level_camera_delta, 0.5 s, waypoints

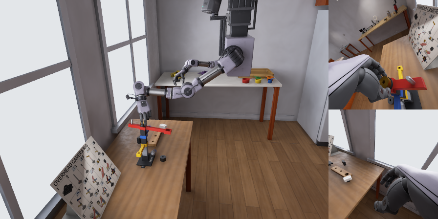R 114 598 2070, -1 88 -47, -100 0 2, 48, tips 15 16 124, 23 78 126, 5 79 125, -11 40 66, -27 38 59. L -164 613 1292, -1 100 0, -29 -1 96, 28, tips 15 -25 124, 22 -68 125, 5 -68 125, -11 -40 66, -27 -38 59. Base. Camera 897, -2 38 92, 100 5 0

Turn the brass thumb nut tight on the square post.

R501500500500502500501t500500500i501500500r500500499l500500500 L501500500500479499481t502482495i499508498m500509497r500500497l500500497 B500500500
